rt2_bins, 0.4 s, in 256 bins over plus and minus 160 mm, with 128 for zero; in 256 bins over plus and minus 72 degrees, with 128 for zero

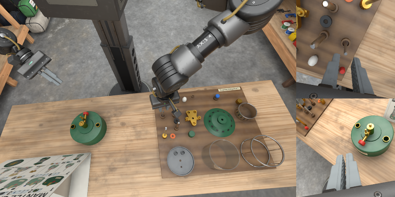R 398 -44 257, 24 64 -73, 86 -49 -14, 4. L 398 401 127, 0 0 -100, 40 -91 0, 21. Base. Camera 651 413 735, -43 -13 -89, -17 98 -6

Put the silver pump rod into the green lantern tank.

0 146 115 81 159 170 96 239 128 128 128 128 128 128 206 128 128 128
